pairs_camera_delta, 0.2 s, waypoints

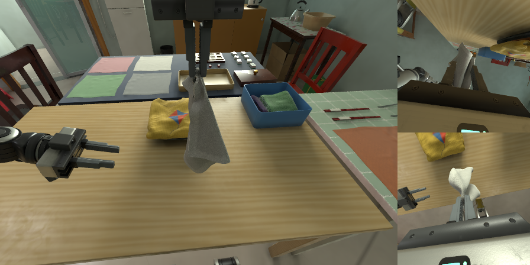R -2 -109 269, 0 68 74, 100 -6 5, 7. L -218 59 397, 95 16 27, -8 -71 70, 35. Base. Head -6 46. Camera 1234, 0 -70 -72

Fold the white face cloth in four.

R: position x=+0 y=+0 z=+0 rotation rx=+0.0 ry=-0.1 rz=-0.1 grip=-1 | L: position x=+0 y=+0 z=+0 | base forward=+0 left=+0 turn_left=+0.0
